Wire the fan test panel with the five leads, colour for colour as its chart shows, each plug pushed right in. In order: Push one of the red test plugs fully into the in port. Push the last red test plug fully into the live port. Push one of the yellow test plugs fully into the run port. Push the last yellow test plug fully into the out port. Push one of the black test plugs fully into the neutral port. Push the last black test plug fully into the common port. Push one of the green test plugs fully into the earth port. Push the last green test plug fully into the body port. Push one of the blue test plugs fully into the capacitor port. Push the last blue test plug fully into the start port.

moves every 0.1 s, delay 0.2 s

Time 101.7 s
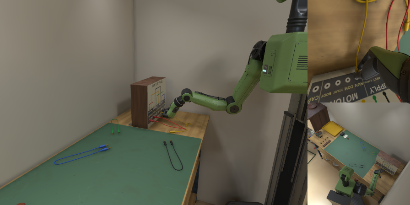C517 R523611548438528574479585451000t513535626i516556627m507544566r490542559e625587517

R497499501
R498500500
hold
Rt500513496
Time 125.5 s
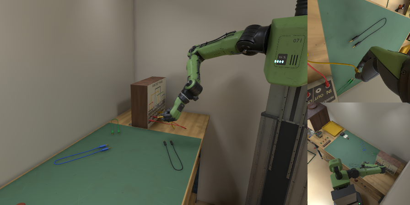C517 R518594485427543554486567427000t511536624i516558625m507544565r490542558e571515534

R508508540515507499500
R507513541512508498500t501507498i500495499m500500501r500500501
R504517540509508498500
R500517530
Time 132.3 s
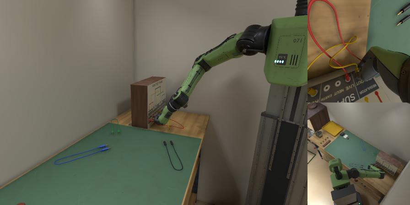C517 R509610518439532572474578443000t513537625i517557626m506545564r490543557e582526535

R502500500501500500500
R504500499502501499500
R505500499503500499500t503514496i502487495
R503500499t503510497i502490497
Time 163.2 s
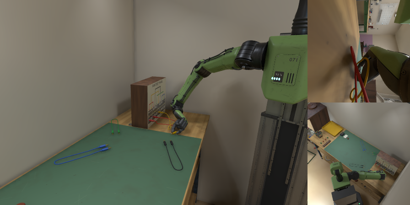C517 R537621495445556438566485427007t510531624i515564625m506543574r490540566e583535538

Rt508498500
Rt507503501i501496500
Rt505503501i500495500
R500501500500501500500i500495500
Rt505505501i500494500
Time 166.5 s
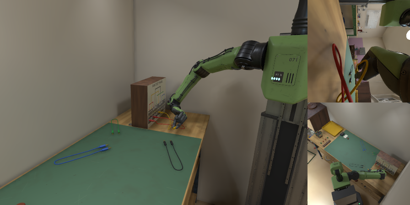C517 R537611493455550426568467435000t512535626i517556627m506544566r490542558e580535537

hold
hold
hold
hold
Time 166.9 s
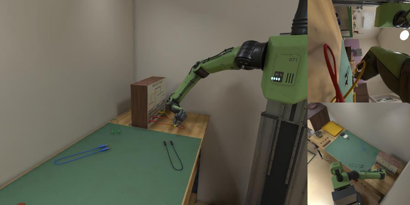C517 R537609492458548423569462438000t512535626i517556627m506544566r490542558e580535536

hold
R500495500e500495500
R500487500e500488500
R501479499e500480500
R501473499e499476500
R501471500e498475500
R500472500e499476500
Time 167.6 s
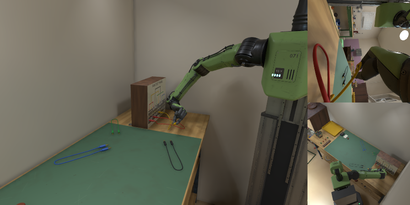C517 R537604492457548423569462438000t512535626i517556627m506544566r490542558e580531536

R501478500e501477500
R501485499e501483500
hold
hold
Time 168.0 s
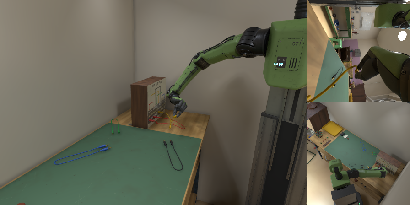C517 R537594492458548423569462439000t512535626i517556627m506544566r490542558e580520536

hold
hold
hold
R496504496502502501500
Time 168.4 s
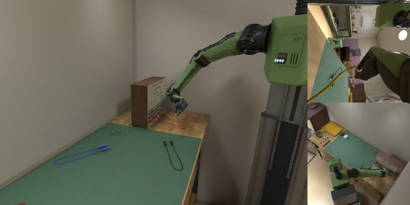C517 R537592492457548423569462438000t512535626i517556627m506544566r490542558e580519536

R491510491505504502500
R486514486508506503500
R483516485509506503500
R482517484510507504500t503514496i501488496
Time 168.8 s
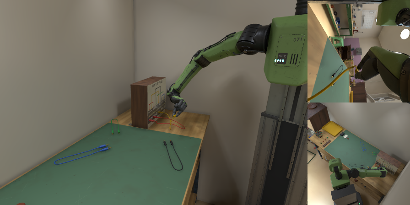C517 R536594491455550426567465435000t512535626i517556627m506544566r490542558e580519536

R482516485511508504500t504515496i502487496m500500499
R482514486511508504500t504517495i502485495m500501498r500501499
R483513487510508504500t504518495i503484494r500501498
R484513487510508504500t504519494i502483494
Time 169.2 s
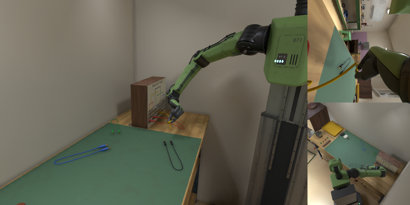C517 R528601485445557438562478425000t512535625i516556627m506544566r490542558e579519536

R484512488510508504500i503482494m500500499
R484510490510508504500t505519494
R484508491510508504500t505517495i503484494m500500499
R485506492510508504500t505518494i502483494
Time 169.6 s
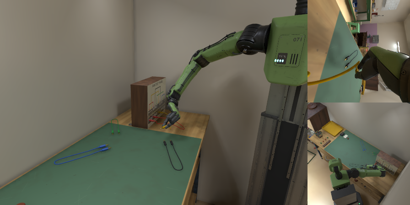C517 R521606480436561454554493416000t511536625i516556627m506545564r490543556e578519536

R487505493510508504500t505517495i502484495
R488503494510508504500t505513496i502488496
R488502494510509504500t505511497i502489497m500500501r500500501
R489501495510509504500t505513497m500499502r500499502
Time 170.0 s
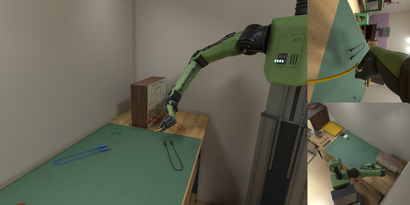C517 R514609478428563470544508410000t511536625i516556627m506545563r490543556e577519535

R490500497510508504500i500492498
R491498498510508504500m500499502
R491496498510508504500
R493495499510509504500
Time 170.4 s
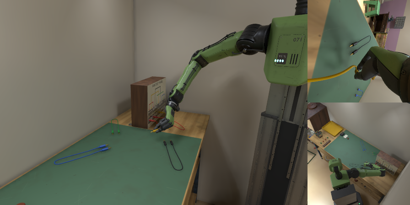C517 R509609477422562488532523408000t512534626i516554626m506544564r490542558e577519535

R494494500510509503500
R495492501510509503500
R496491502510509504500
R497490503509509504500
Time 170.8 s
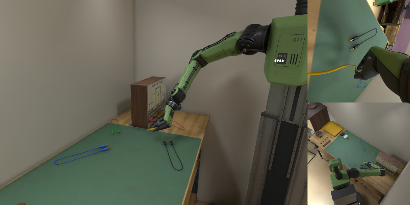C517 R506607477419558507519537409000t513534626i516555626m506544566r490542558e575519534

R499489505509509504500t503514496r500500501
R500487506510509504500
R502487508510509503500
R504488511510510503500
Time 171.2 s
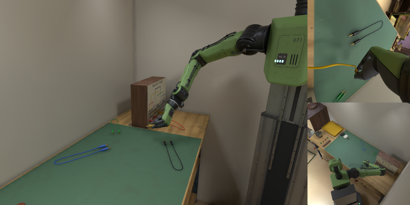C517 R505603480418551527504551414000t512534626i516555626m506544566r490542558e574519534

R506490516510511502500
R511496525511513501500
R514502533511513499500
R515508534509512498500
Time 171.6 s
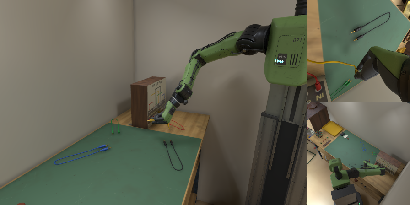C517 R507598486422543545490563423000t512534626i516555626m506544566r490542559e573518534

R513509531507509498500t503514496i502490497
R512511528506508497500t502514496i501491497
R512510528506507498500
R513511530506508497500
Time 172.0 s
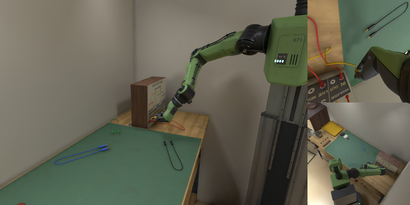C517 R513601499432538562481572434000t512534626i516555626m506544566r490542559e574517535

R511511530505507498500
R501513526502506499500
R490515520498503500500
R487513513496502501500
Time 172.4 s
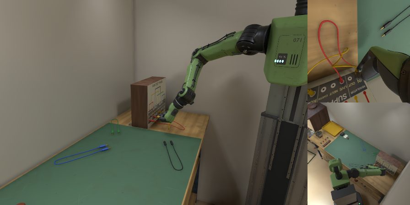C517 R517605510439536570477577441000t511534626i516554626m506544566r490542559e576517535

R488509508497501501500
hold
R497501500
R499500499500499500500
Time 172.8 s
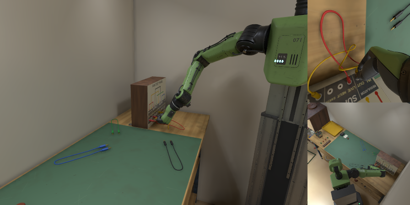C517 R513610517441537571474575439000t511534626i516554626m506544566r490542559e579521536

hold
hold
R501501500505499500500
R501502499511498499500
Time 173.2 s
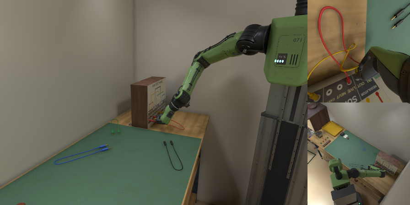C517 R512610517440537571474575439000t511534626i516554626m506544566r490542559e580521536

R501502498513498498500
R499501498513499497500
R497500500508499498500
R495500501t504515496i501493498
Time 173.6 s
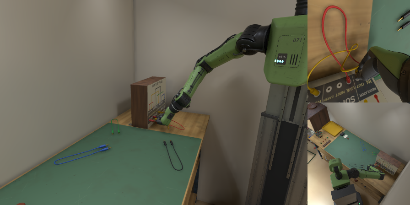C517 R513611517439529574478583449000t511534626i516554626m506544566r490542559e586533533

R495499502
R496500501
R497500501
R498500501500500500500
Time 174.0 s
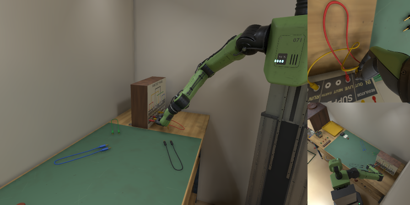C517 R511611517439526575479586453000t511534626i516554626m506544566r490542559e586535532

hold
hold
R499500500
hold
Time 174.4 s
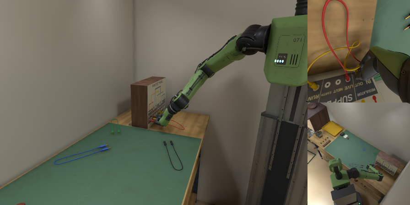C517 R510611518439526575478586453000t512534626i516554626m506544566r490542559e586535532

Rt504517495i501490497
R500500500498500501500t505520494i502487496m500501499r500500499
R500500500495500502500m500501498r500501498
R499500500493500502500
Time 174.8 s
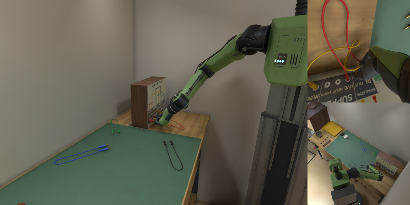C517 R510611518439526575478586453000t512534626i516555626m506544566r490542559e586535532

R499500500492499502500i502486495r500501498
R500500500494499501500t504520494m500500499
R500500500i503483494
Rt504517494i503483494
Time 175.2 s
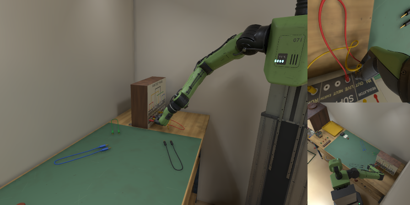C517 R510611518438530573476581446000t512535626i516555627m506545564r490543557e584530534

Rt504517495
hold
R499500501499500500500
R498500501498500500500
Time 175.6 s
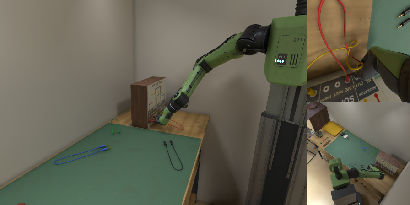C517 R510611518438532571476579444000t513536625i516556627m506545563r490543556e583528534

R496500502498500500500t504519494i503482494
R495500502498500501500t503521493i503480493
R495500503t504524492i504477491
R494500503498500500500t504526490i505475490
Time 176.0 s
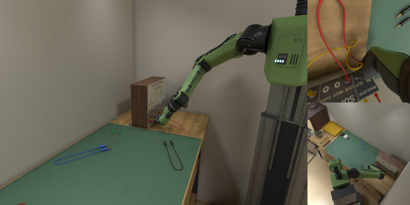C517 R509611518437533571476578442000t513536626i516556627m506545563r490543556e582527535

Rt504529488i505473488
R496500502t505532487i506471487
R497500502500500500500
hold
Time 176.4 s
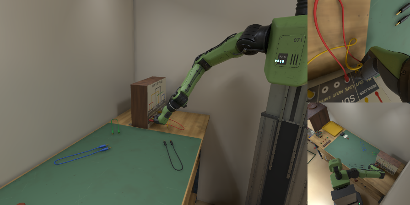C517 R508611518437534570475576440000t513535626i516555626m506545563r490543556e581525535

Rt504531487i505472487
R498500503t504523491i504480491m500500502r500499502
Rt502508496i501495497m500499507r500499505
R499500503501500500500t502497499i499506499m500500508r500497507
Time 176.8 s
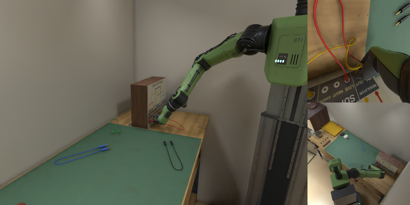C517 R508610518437534570475576440000t513535626i516555626m506545563r490543556e581525535

R501500502502500500500t502496499i500507499m500499508r500498507
R505500499503500499500t502496499i499507499m500500507r500499505
R508501497504500499500i499506500r500500503
R509502497504500498500t500499500i499506500m500501504
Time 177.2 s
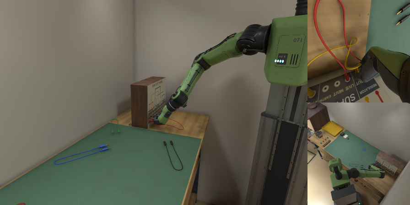C517 R508610519437533570476577441004t515533624i516559625m506543572r490540564e581524535

R508501497504500498500
Rm500500499
R502500498
Ri500501501
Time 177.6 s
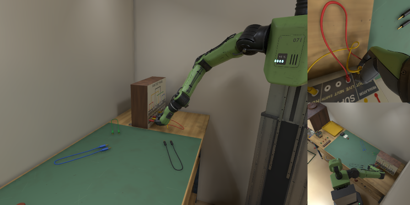C517 R511610517438531572478581445008t515531624i515564625m506544577r490540566e583527535

hold
Rt500504500i500500501
Ri501496500
R500500501t500504500i501495500
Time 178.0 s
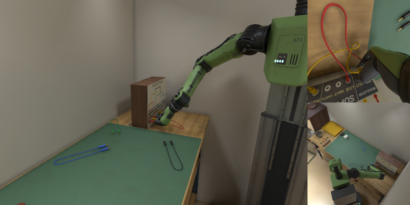C517 R512610517438531572478581446008t515531624i515564625m506544575r490540566e583527535

R499500501501501500500t499504500i500494500
Rt500504500i500495500
R500500499500500500500t500504500i500495500
Rt500501499i500497499
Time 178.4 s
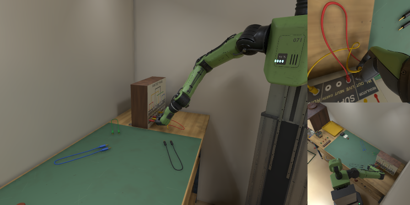C517 R511611518438531572477581446000t515536624i516559626m506544575r490540566e584528535

Rt500505498i501494498m500500498r500500499
Rt500507497i501493497m500500497r500500497
Ri501493498m500500497
Rm500500497r500500497
